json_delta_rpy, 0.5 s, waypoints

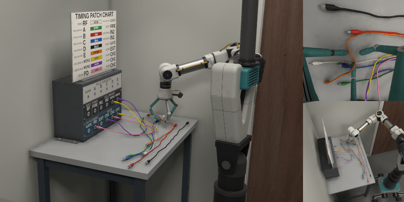R 539 -452 0, 0 -1 -100, 26 97 -1, 36, tips 0 -24 167, 21 12 167, -21 12 168. Base. Camera -414 1269 656, 50 -83 -26, -85 -52 2

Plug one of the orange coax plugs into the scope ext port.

{"arm": {"position": {"x": 0.4, "y": 0.3, "z": -0.2}, "rotation": {"roll": -0.1, "pitch": 0.1, "yaw": 0.0}, "grip": 0.28, "thumb": {"thumb_x": 0.0, "thumb_y": -8.5, "thumb_z": 7.0}, "index": {"index_x": 7.5, "index_y": 4.5, "index_z": 7.0}, "middle": {"middle_x": -7.5, "middle_y": 4.0, "middle_z": 7.0}}}
